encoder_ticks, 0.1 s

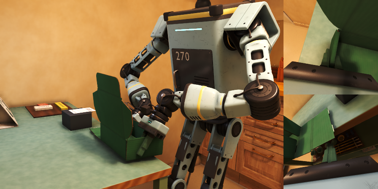R joints 40 48 -94 113 -37 -61 125, 362 -179 772, 83 16 -53, -4 -94 -34, 0. L joints 52 40 -75 110 17 -72 73, 464 166 836, 58 -2 -82, -2 -100 1, 10. Torso joints 504. Base. Camera 923 895 1205, -53 -83 -19, -84 54 2
2498,2590,978,3330,1632,1352,3470,0,2643,2500,1197,3303,2240,1223,2874,10,504,0,0,2048

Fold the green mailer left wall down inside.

2498,2590,977,3330,1632,1352,3470,0,2640,2498,1196,3298,2237,1228,2874,0,504,0,0,2048
